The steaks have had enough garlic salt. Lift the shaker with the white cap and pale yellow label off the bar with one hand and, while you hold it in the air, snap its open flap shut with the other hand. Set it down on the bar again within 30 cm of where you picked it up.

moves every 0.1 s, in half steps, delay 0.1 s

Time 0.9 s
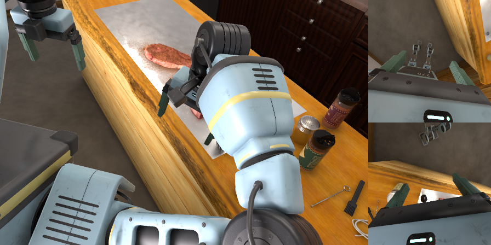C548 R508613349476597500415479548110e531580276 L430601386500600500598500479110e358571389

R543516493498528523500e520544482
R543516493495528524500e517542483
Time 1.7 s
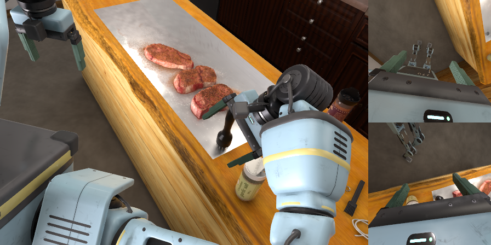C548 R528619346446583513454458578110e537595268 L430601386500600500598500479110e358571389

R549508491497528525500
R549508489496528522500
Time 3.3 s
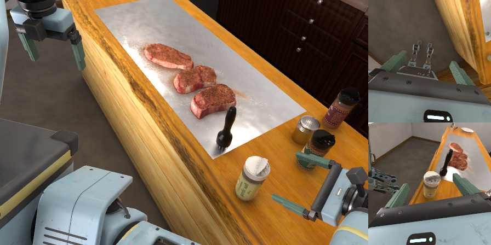C548 R569634334433537565558471576110e538604263 L430601386500600500598500479110e358571389

R505556487495528524500
R498558489495528524500
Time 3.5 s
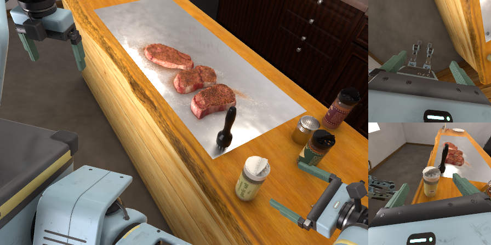C548 R570640332438532571568478570110e537605261 L430601386500600500598500479110e358571389

R495554492496528522500
R492550493497526520500
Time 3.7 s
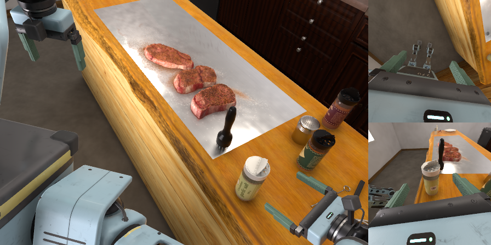C548 R569647331443527577577485562110e536606258 L430601386500600500598500479110e358571389

R490544494498520516500
R491538496499516515500
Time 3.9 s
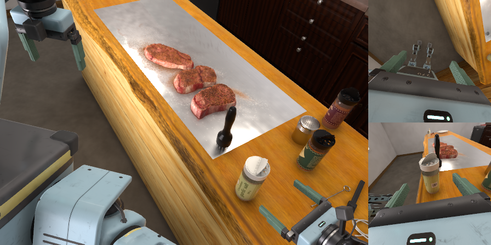C548 R568652331448524582583492555110e534606256 L430601386500600500598500479110e358571389

R492530499498514512500
R494522498498512510500
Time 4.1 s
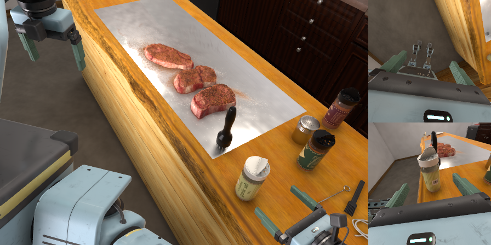C548 R567656330452522585587497550110e533606254 L430601386500600500598500479110e358571389

R494514498
R498506499499502502500
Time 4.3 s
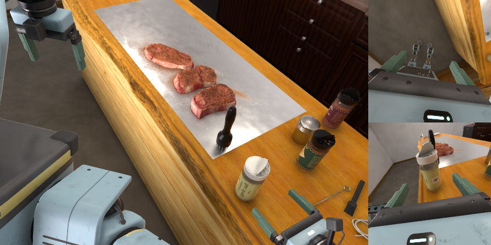C548 R567658330455521587589500546110e533606253 L430601386500600500598500479110e358571389

hold
hold
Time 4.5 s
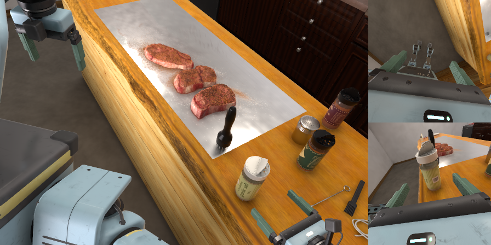C548 R567658330455521587589500546110e533607253 L430601386500600500598500479110e358571389

R497500503
R488506525
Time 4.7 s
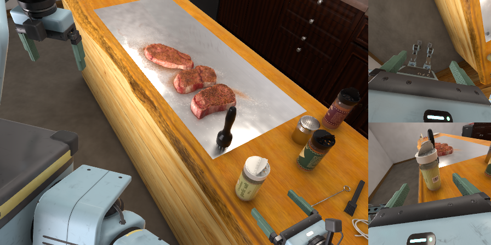C548 R567658330455521587589500546110e533606253 L430601386500600500598500479110e358571389

R477514549
R467520569
